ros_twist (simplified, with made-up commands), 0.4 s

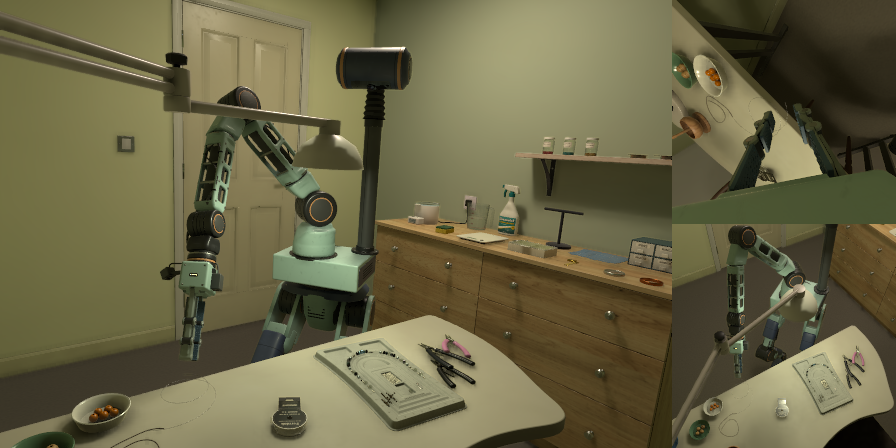R 525 -77 794, 44 17 -88, -82 -31 -47, 36. Camera 1238 474 1232, -93 -31 -17, -33 94 5

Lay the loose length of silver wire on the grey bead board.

twist: {linear: {x: 0.030, y: 0.000, z: -0.073}, angular: {x: -0.05, y: -0.02, z: -0.10}}
gripper: {position: 0.014}
